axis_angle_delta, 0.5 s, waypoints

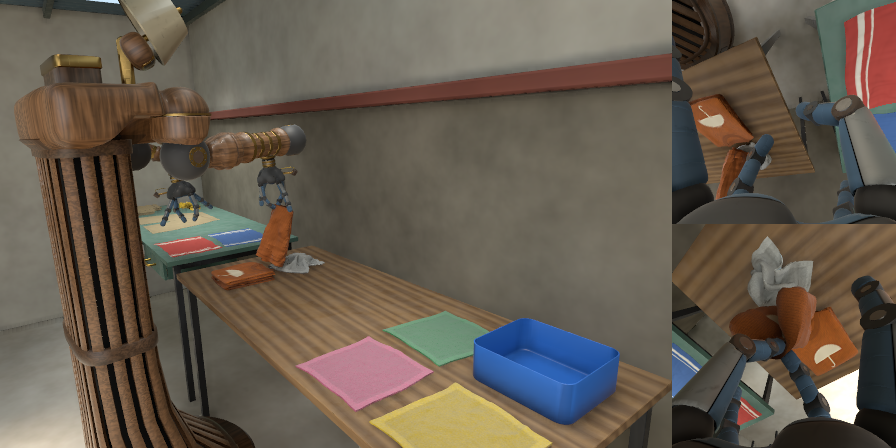R 672 283 301, 9 0 -100, -100 -1 -9, 0, tips 0 -11 177, 116 0 177, 0 7 174, -116 0 177. L 407 629 239, 14 -14 -98, -32 93 -17, 51, tips 0 35 179, 146 0 157, 0 -35 178, -146 0 158. Base. Camera -379 -1419 649, 62 75 -22, 77 -64 -4

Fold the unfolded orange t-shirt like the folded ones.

right position: 0.0 0.0 0.0; thumb: 0.0 1.7 -1.1; index: 0.0 0.0 0.0; middle: 0.0 -2.0 -1.4; ring: 0.0 0.0 0.0
left position: 1.2 -0.4 0.0; rotation: -0.14 -0.27 -0.95 18.8; gripper: 6.7; thumb: 0.0 1.0 0.0; index: 0.0 0.0 0.0; middle: 0.0 -1.0 0.0; ring: 0.0 0.0 0.0
